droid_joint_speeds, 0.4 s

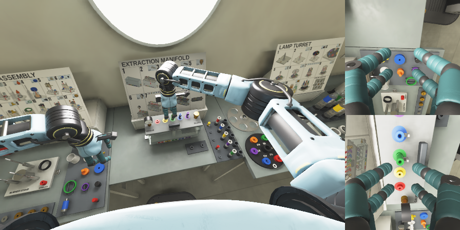R joints 75 14 -87 75 -101 87 54, 495 -21 201, -6 0 -100, -99 -12 6, 28, tips 19 -22 131, 19 22 132, -19 22 131, -19 -21 131. L joints 105 76 -124 140 -102 75 -108, 317 244 220, 0 0 -100, -99 -12 0, 32, tips 19 24 131, 19 -24 131, -19 -24 131, -19 23 131. Torso joints 828. Base. Head -5 55. Camera 126 -5 717, 57 -5 -82, -9 -100 0

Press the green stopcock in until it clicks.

[-0.01, 0.01, -0.03, 0.04, -0.06, -0.05, 0.06, 0.89, 0.000, 0.021, 0.000, 0.000, -0.020, 0.000, 0.000, -0.020, 0.000, 0.000, 0.015, 0.002, 0.00, 0.00, 0.00, 0.00, 0.00, 0.00, 0.00, 0.72, 0.000, 0.000, 0.000, 0.000, 0.000, 0.000, 0.000, 0.000, 0.000, 0.000, 0.000, 0.000, 0.000, 0.000, 0.000, 0.000, 0.00, 0.00]
